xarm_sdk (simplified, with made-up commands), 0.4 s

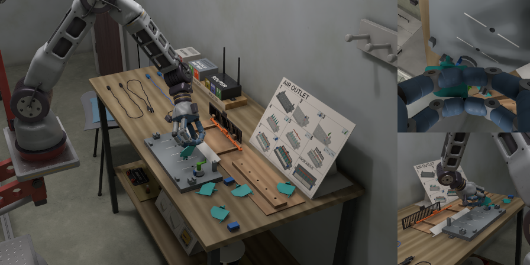R 738 -327 85, -16 -71 -69, 84 27 -47, 0, tips 18 -7 130, 18 6 130, -18 8 131, -18 -7 131. Base. Camera 175 -1574 980, 37 77 -52, 90 -44 -1
arm.set_servo_cartesian([738.0, -327.4, 85.5, -145.7, 33.9, 128.5])
arm.set_gripper_position(0)
arm.move_thumb(18.1, -7.0, 130.4)
arm.move_index(18.4, 5.9, 130.2)
arm.move_middle(-18.4, 7.5, 131.5)
arm.move_ring(-18.4, -6.9, 131.2)
base.move(0.0, 0.0, 0.0)

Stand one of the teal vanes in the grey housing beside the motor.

arm.set_servo_cartesian([754.3, -334.3, 78.6, -170.3, 45.6, 92.7])
arm.move_thumb(18.1, -5.3, 129.5)
arm.move_index(18.4, 3.1, 128.8)
arm.move_middle(-18.4, 3.5, 128.8)
arm.move_ring(-18.4, -3.3, 129.2)
base.move(0.0, -0.1, 0.0)
